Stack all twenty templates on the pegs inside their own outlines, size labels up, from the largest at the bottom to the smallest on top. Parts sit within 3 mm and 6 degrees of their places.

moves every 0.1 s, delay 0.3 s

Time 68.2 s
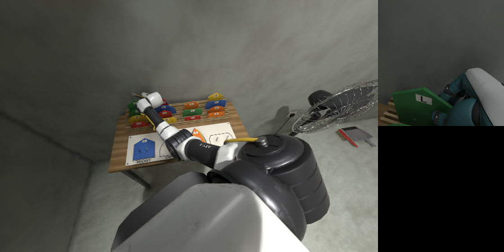C555 R421648398442582501482486597000t516540624i521554626m503553625r487552622l472550609e495609305 E463555

R504447502484503497500
R507452491482502496500
R510463477481501496500
R511471465480500496500
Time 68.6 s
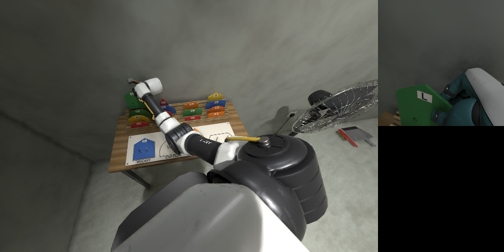C555 R422629402444582491481498598000t516541624i521555626m502552624r487550621l472549609e492601313 E463555

R513482455480500496500t504539476i498471484
R513491449479499496500
R512502447479499497500
R512511447479498498500
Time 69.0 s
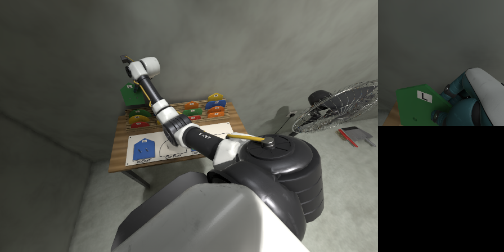C555 R426615391448580470483524596000t516541624i521555626m502552624r488550621l472549609e491599314 E463555

R511521450479498498500
R510529454479499498500
R508535458478499498500
R507541462478499498500t503539476
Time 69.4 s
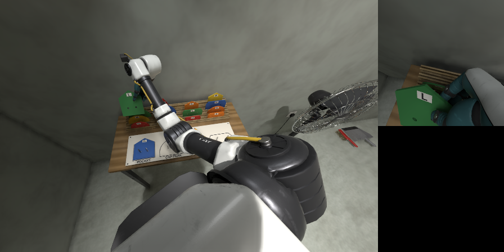C555 R432617370451571449484550585000t516540624i521554626m502552624r487550621l472549609e494606308 E463555

R506545467479498498500
R505550471479499498500
R504550475480499498500
R503549479482499497500
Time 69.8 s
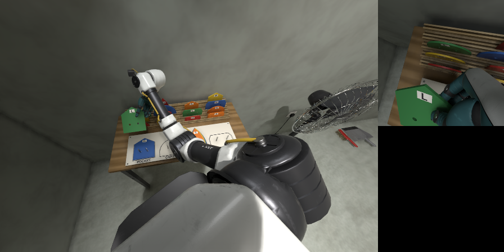C555 R435631354453554430485573567000t516540624i521554626m502552624r487550621l472549609e499613303 E463555

R502544483485499498500
R501536488489499498500
R501528493493500499500t502539477i497470484
R500521496497500499500
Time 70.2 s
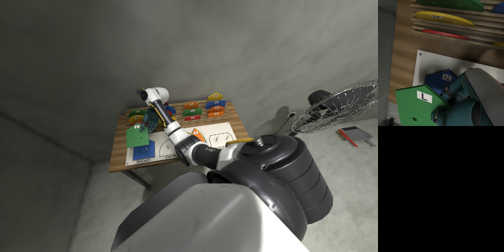C555 R436651344456535417486589544000t516540624i521554626m502552624r487550621l472549609e502615302 E463555

R500513498
hold
R500500499500500500500
hold
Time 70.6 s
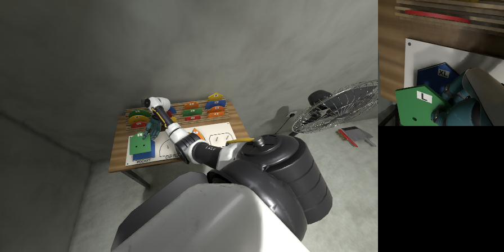C555 R437662342457527414487593536000t516540624i521554626m502552625r487550621l472549609e501614304 E463555

hold
R500501498503501501500t501539477m503489494r500498499
R501503498504502501500
R501506497503502501500
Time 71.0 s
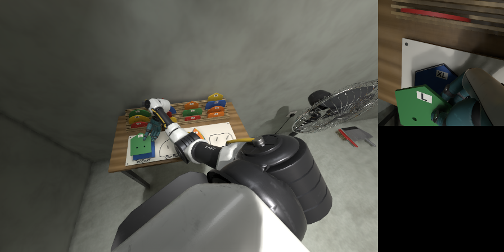C555 R437663342457527414487593535000t516540624i521554626m502552625r487550621l472549609e501613304 E463555

R500505498m499491495r501497499
R500507498
R500507499501500500500
R500506499502500500500m501489494r501496498
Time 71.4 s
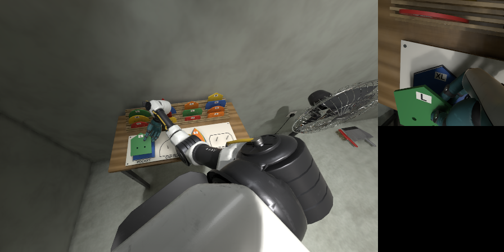C555 R437665342455530416487591539000t516540624i522554626m506553625r487551622l472549609e503616302 E463555

R500506498504500501500
R500505498505500501500
R500505498505500501500
R499505498505500501500
